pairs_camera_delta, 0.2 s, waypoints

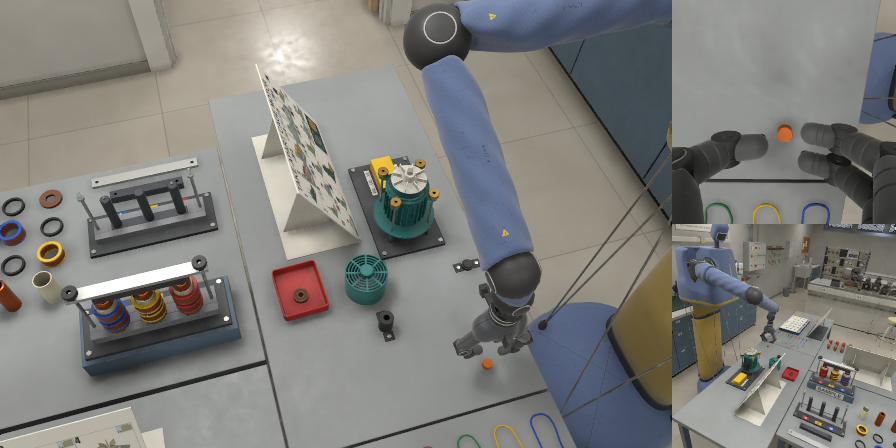R 330 270 1373, 3 54 84, 97 -22 11, 28, tips 0 -26 158, 15 24 160, -15 25 160. Base. Camera 1357, 0 -56 -83

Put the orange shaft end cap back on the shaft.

position x=+6 y=+22 z=+8 rotation rx=-0.5 ry=-0.4 rz=-0.4 grip=-1 thumb thumb_x=+0 thumb_y=+0 thumb_z=+0 index index_x=+0 index_y=+0 index_z=+0 middle middle_x=+0 middle_y=+0 middle_z=+0
